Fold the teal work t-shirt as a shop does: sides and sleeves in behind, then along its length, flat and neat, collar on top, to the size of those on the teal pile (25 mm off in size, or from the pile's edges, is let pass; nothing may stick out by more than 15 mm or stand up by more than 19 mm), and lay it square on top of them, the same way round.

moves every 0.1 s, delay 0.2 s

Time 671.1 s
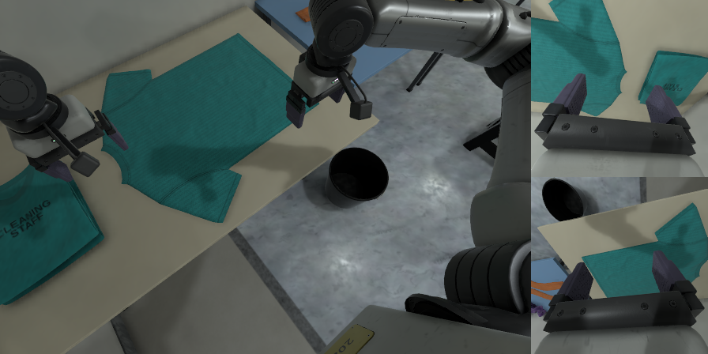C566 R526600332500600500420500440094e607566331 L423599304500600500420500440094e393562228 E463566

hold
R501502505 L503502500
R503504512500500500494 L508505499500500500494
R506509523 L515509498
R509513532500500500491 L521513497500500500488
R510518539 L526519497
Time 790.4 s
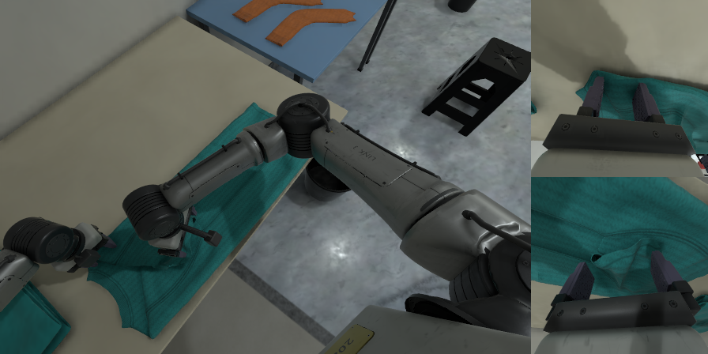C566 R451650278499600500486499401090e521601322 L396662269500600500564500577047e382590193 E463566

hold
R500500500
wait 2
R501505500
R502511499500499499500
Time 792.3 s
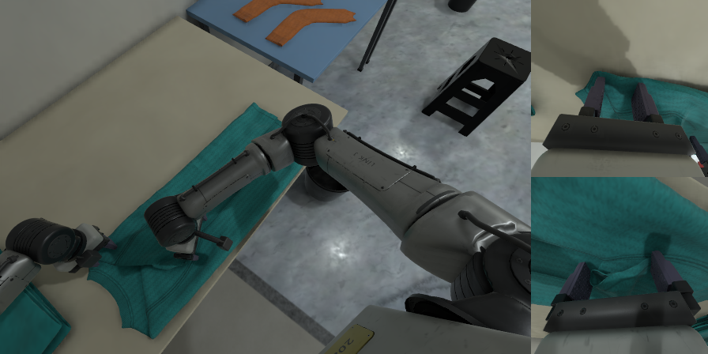C566 R455662278500600500487500401090e524608321 L396663269500600500564500577044e382591193 E463566

R500503500
hold
L500502499
R501501500
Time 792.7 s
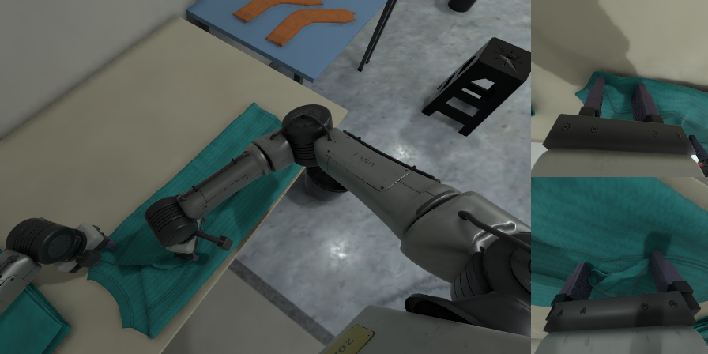C566 R455662278500600500487500401090e524608321 L396663269500600500564500577044e382591193 E463566

R501502500
hold
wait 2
R500496500500501500500
R500491499500502500497
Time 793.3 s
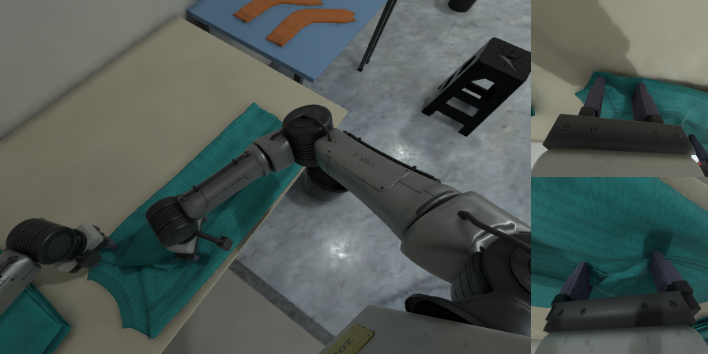C566 R455663278500600500487500401090e524608321 L396663269500600500564500577044e382591193 E463566

R500484498500503500500
R500480496500504499492
R499478493500506499500
R497479490500507500500
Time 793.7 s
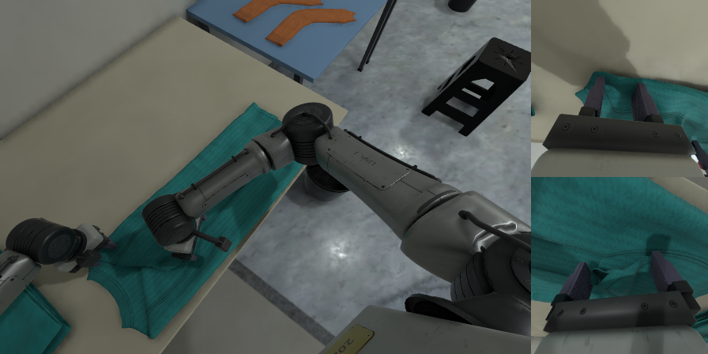C566 R455658277500600500483500401090e524607321 L396663269500600500564500577044e382591193 E463566

R495482485500507500500
R494486482500507500500
R494490483500506500500
R496494487500504500500
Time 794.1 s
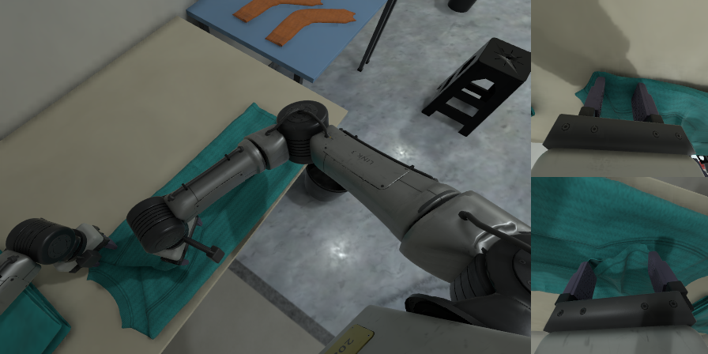C566 R454650273500600500474500403082e521605321 L396663269500600500564500577044e382591193 E463566

R498498493
hold
R500500499
hold
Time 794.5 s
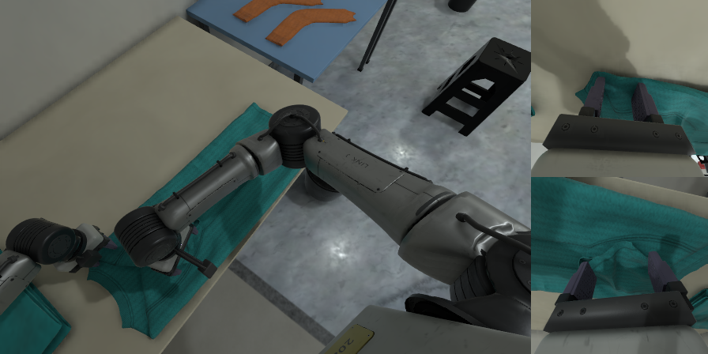C566 R452648268500600500469500405082e517605318 L396663269500600500564500577044e382591193 E463566

hold
hold
R498500495500502500497
R496500489500504500500
R493501481500505500500
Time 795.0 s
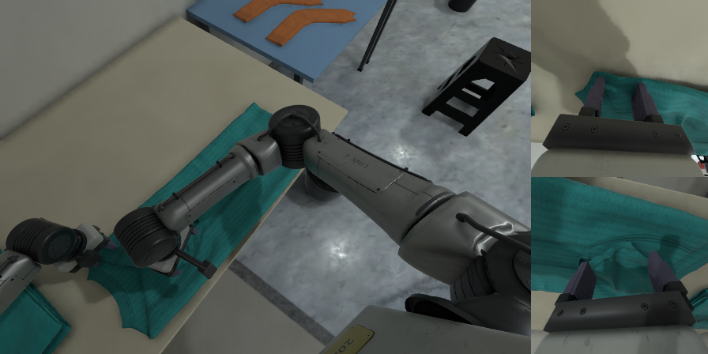C566 R452648268500600500469500405082e517605318 L396663269500600500564500577044e382591193 E463566

R490501476500507500500
R488501470500509500500
R487502467500510500479
R488503467500510500500e479505477
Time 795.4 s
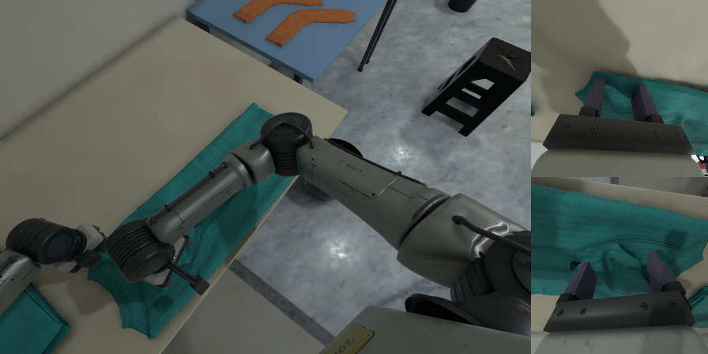C566 R449648261500600500462500407079e512606313 L396663269500600500564500577044e382591193 E463566

R489504468500510501481e481505477
R490505469500510501500e483506477
R491507469500510500494
R491513469500509500500
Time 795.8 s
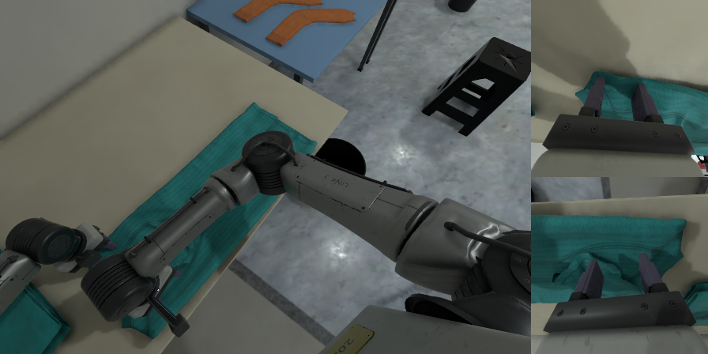C566 R444649248500600500449500414052e503609304 L396663269500600500564500577044e382591193 E463566

R492519471500508500500
R495523480500506500500
R498522490500504500500
R499519498 L500503500
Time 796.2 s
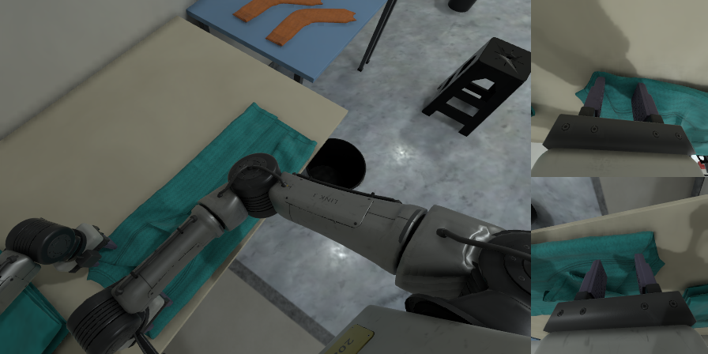C566 R440654236500600500438500421046e497613293 L396663269500600500564500577044e382591193 E463566

R500514500
R500508500500500501497
R500503500500500501508
hold
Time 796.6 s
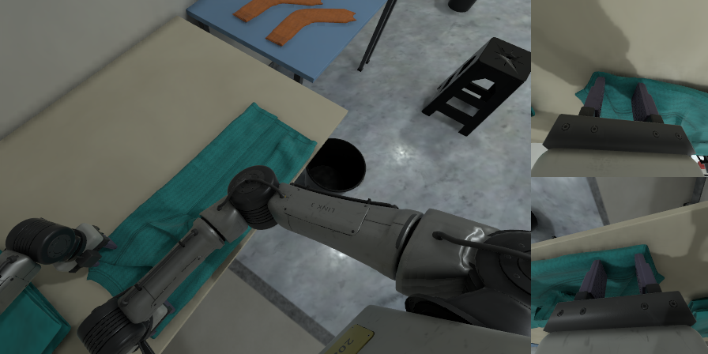C566 R439662233500600500435501424046e498617290 L396663269500600500564500577044e382591193 E463566

hold
hold
hold
hold
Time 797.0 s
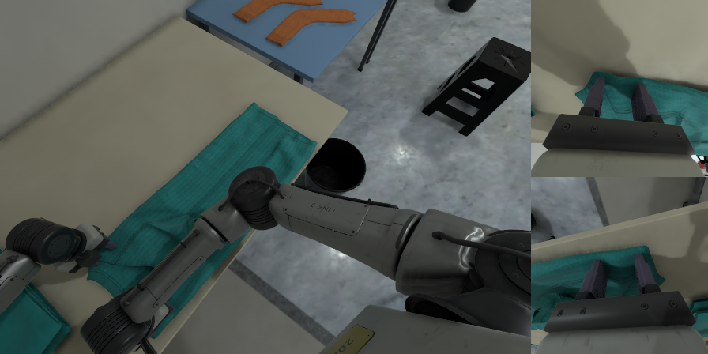C566 R439662233500600500435500424044e498617290 L396663269500600500564500577044e382591193 E463566

hold
R501501500
R501502500
hold
R500502500
R500502500
R501502500
R501502500
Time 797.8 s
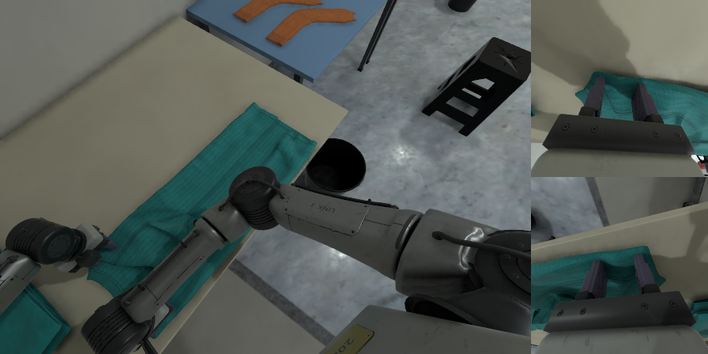C566 R439663233500600500435500424044e498617290 L396663269500600500564500577044e382591193 E463566

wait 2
R501502500500500499492 L500503500499500501492
R502503501 L501503501
R503503502500500500490 L502503501500500500490
R503502503 L503503502
R503502503500500500490 L503503502499500500490
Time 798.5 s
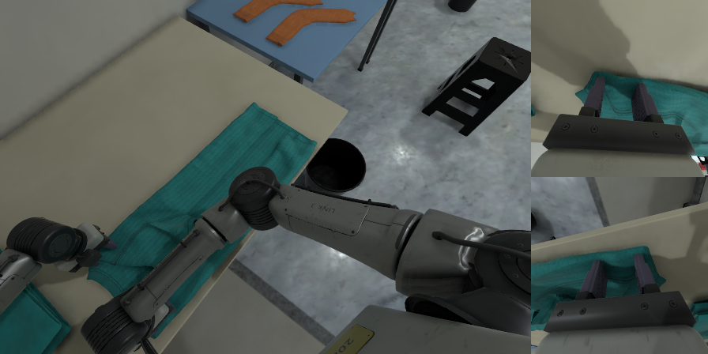C566 R439663233500600500435500424044e498617290 L396663269500600500564500576044e382591193 E463566

R503503502 L503503501
R503503503500500500494 L503504501500500500493
R504503503 L503504501500500500500
R504503503500500500495 L503503501499500500494
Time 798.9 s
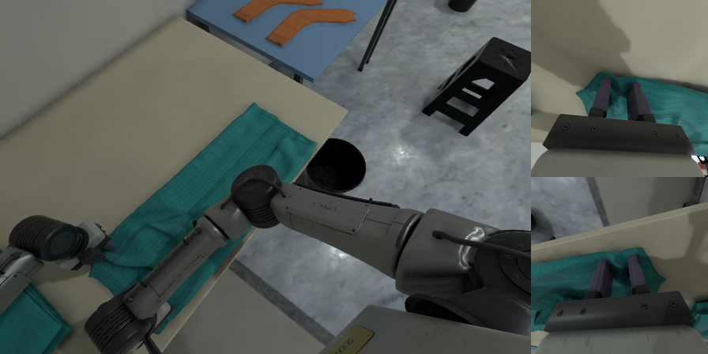C566 R440663234500600500435500424028e499617291 L397663270500600500564500576029e383591194 E463566

R504503503 L503503502
R503503503501500500494 L503504502500500500494
R503504503 L504504502
R503503502500500500495 L504503502500500500495
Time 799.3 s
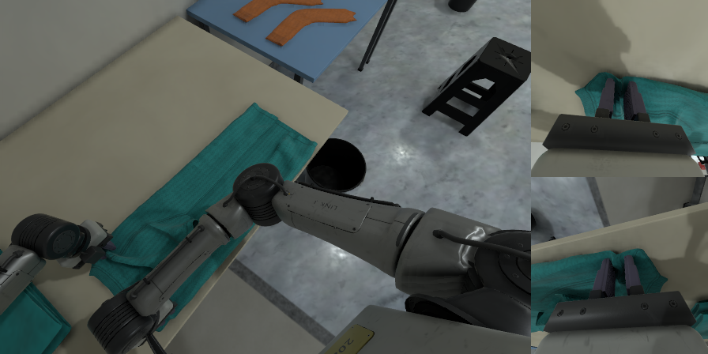C566 R441663235500600499436499424018e500618292 L397663271500600500564500576018e383591195 E463566

R504503503 L504503502
R504503503500500499497 L503504502499500500495
hold
R503503501 L502503500500500500500
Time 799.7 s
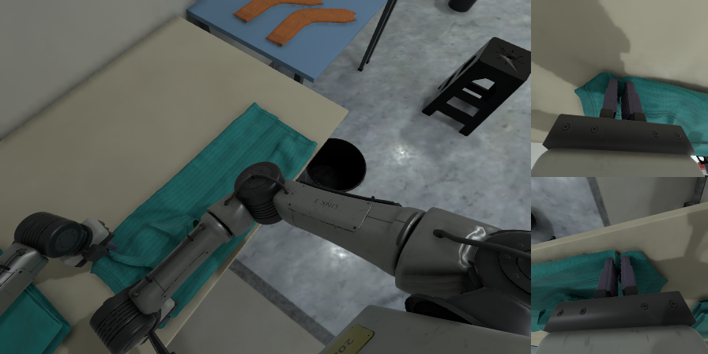C566 R442663236499600500436499424009e501618293 L398663272500600500564500577011e383591196 E463566

hold
hold
hold
hold
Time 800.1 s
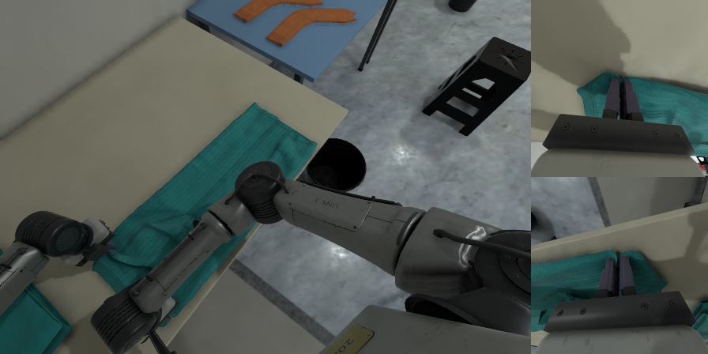C566 R442663236500600500436500424007e501618293 L398663272500600500564500577006e383591196 E463566

L502504500
hold
hold
hold
hold
L502503500
hold
hold
L502504500
hold
hold
hold
hold
hold
L502503500
hold
hold
L502504500
hold
hold
hold
hold
hold
L502503500
hold
hold
L502504500
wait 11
L502503500
hold
L502504500
hold
hold
hold
hold
hold
hold
hold
hold
hold
hold
L502503500
hold
L502504500
hold
hold
R502499501 L502500500
R503495501 L502496500
R503489502 L503490501500500500490
R502484502500500500490 L502484502
R501480503 L502479503
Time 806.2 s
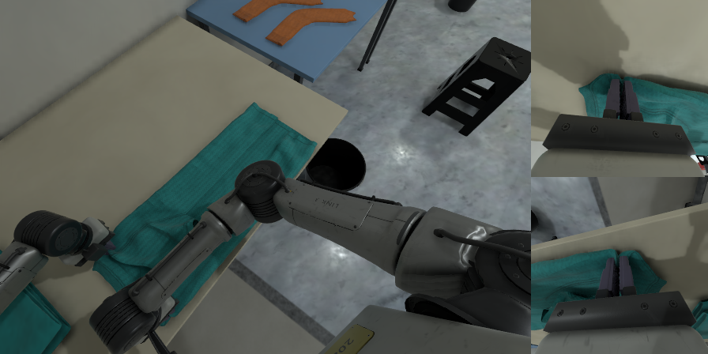C566 R442662236500600500436500424006e501617293 L399662272500600500564500577005e383591196 E463566

R503478503 L502477504500500499500
R505478505 L504477506
R506478507 L506479507
R508479510e502489512 L509480510
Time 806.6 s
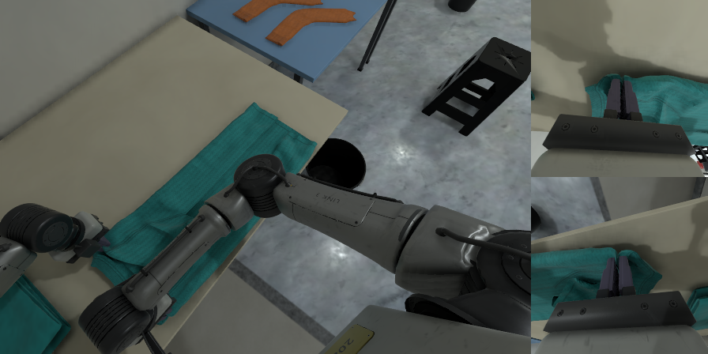C566 R443653238500600500435500424005e500615296 L400653274500600500564500577004e382588196 E463566

R510480512e502482517 L510480512
R511482513e503478520 L511481514
R511483513e505482518 L511483514
R511485514e508489516 L512485514
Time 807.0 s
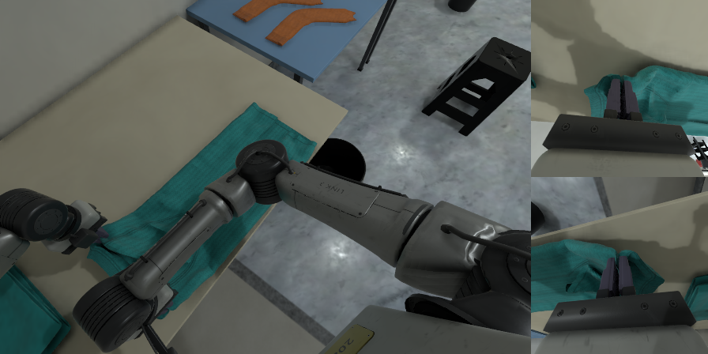C566 R447644242500600500436500424005e501610301 L403645278500600500564500577004e382585200 E463566

R512486514e508485518 L512486514
R513487515e508479520 L513487515
R513488516e510482519 L513488516
R513490515 L513490515
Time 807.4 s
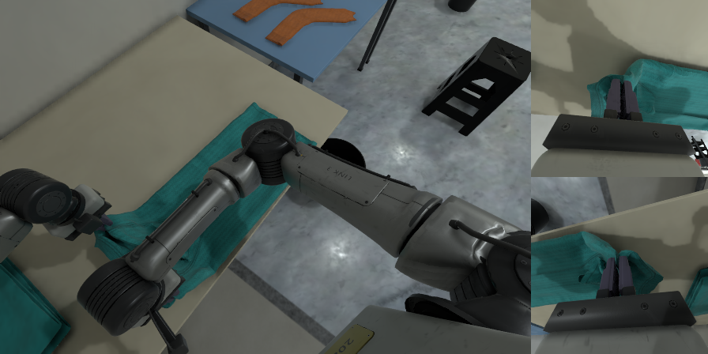C566 R452638248500600500436500424005e504603308 L408638284500600500564500577004e384582206 E463566

R512493513 L512492513
R509495510 L509495511
R506496508 L506497508
R503498504 L503498504
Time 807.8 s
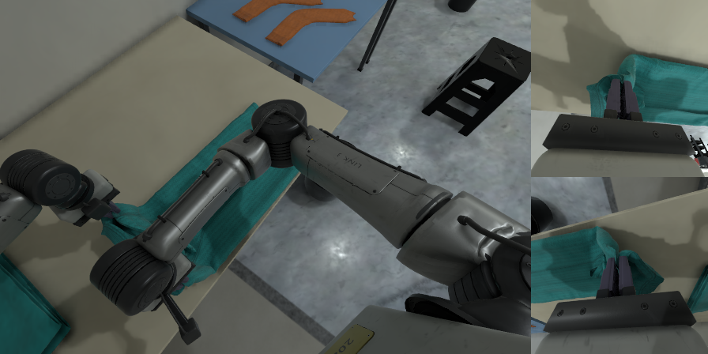C566 R457634254500600500435500424005e509598315 L414634290501600500564500577004e386581212 E463566

hold
hold
hold
hold
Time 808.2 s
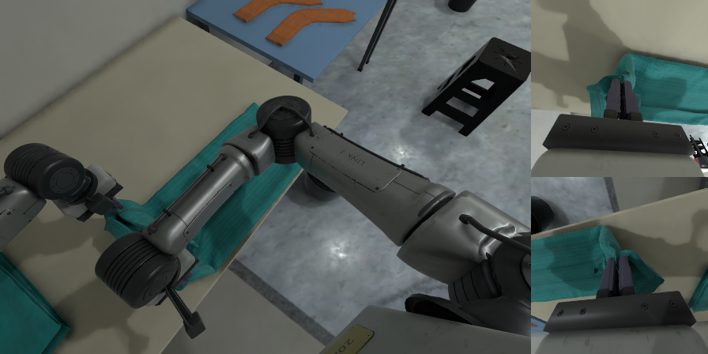C566 R458633255500600500435500424005e510597317 L415634291500600500564500577004e387581215 E463566

hold
R500500500
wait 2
R502499503 L503499503
R505497506 L505498506
R509496511 L509496511
R511495514 L511494514
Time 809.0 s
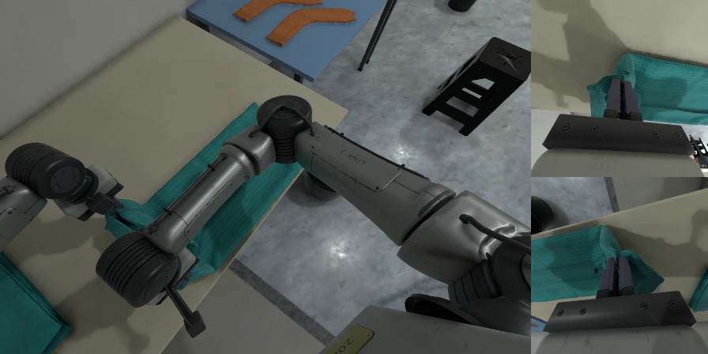C566 R459633256500600500436500424005e511597317 L415633292500600500564500577004e387581215 E463566

R514494517 L514493518e509494519
R515494519 L516493519
R516495520 L517494520500500501500
R517496520500499500500 L517496520
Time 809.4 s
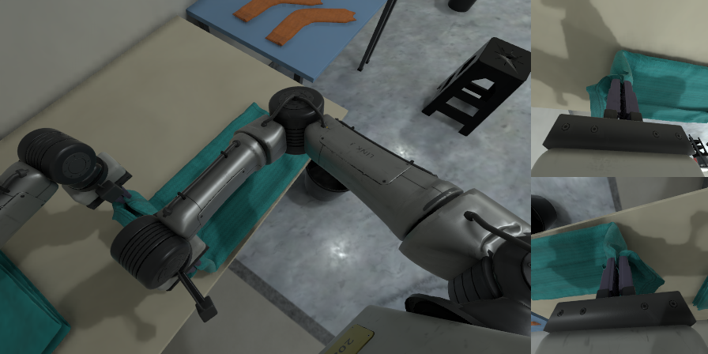C566 R464631262500600500435500424005e516596321 L420631298500600500564500577004e390580221 E463566

R517496519 L516497520
R516498519 L516498520
R516499519 L517499520
R516500520 L517499520
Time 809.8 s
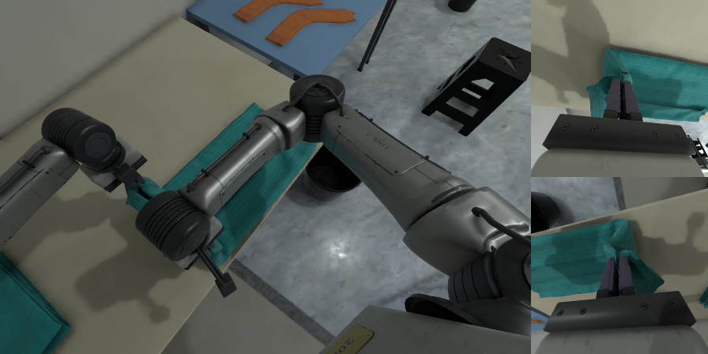C566 R470629270500600500436500423005e525595327 L427630306500600500564500577004e395579230 E463566

R517500520 L517500520
R517501520 L517501520
R517501520 L517502520
R517502520 L517502520
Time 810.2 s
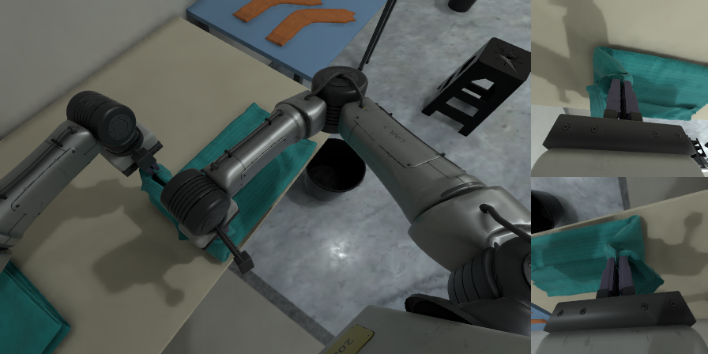C566 R477629278500600500436500423005e536594332 L434629314500600500564501577004e402579238 E463566

R517503520 L517502520e519498518
R516503520 L516502520e520498518
R515503518 L515503518e519499516
R513503515 L513504516
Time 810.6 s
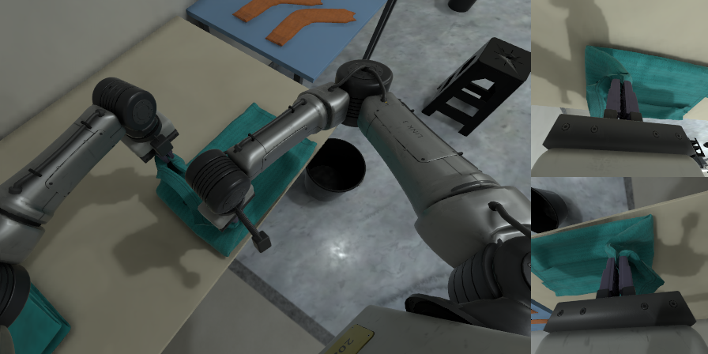C566 R484630286500600500436500423005e547593335 L441630323500600500564500577004e410579246 E463566

R510504511 L510504512
R507503508 L507502508
R504501504 L503501504
R501500502 L501500501
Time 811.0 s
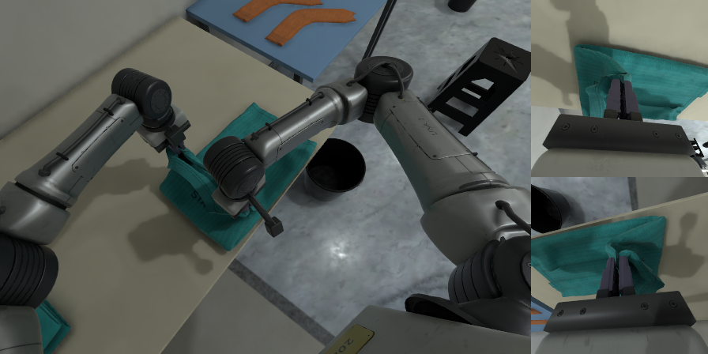C566 R489632292500600500436500423005e556592337 L446632329500600500564500577004e417579252 E463566

hold
hold
hold
hold
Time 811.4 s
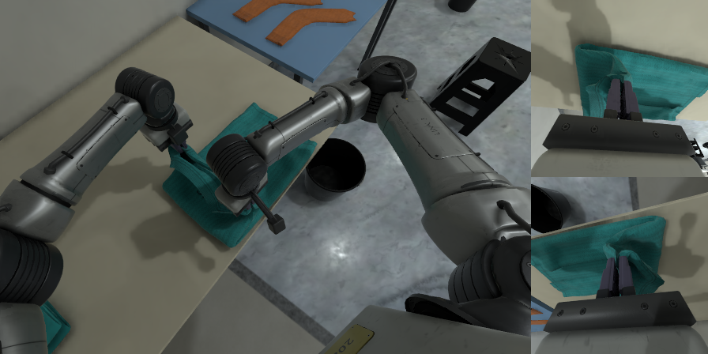C566 R490632293500600500436500423005e558592337 L447632329500600500564500577004e418580253 E463566

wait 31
L499500500
B500500499
R499500500 L498500500 B500500498
R498500499500499500500 L497500499 B500500497
R497500499 L496500498500499500500 B500500496
R496500498500499500500 L495500496 B500500495
R496500498500499500500 L494500496500499500500 B500500493
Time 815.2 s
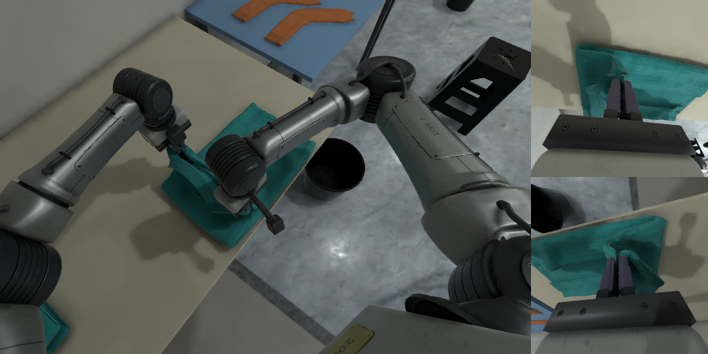C566 R489632293500600500437500423005e557592337 L446632329500600500564500577004e418580252 E463566

R495500498500498500500e495496501 L493500496500498500500 B500500492
R495500498500498500500 L493500495500498500500 B500500491
R494500497500498500500 L491500494500498500500 B500500490
R493500497500498500500 L490500493500498500500 B500500489
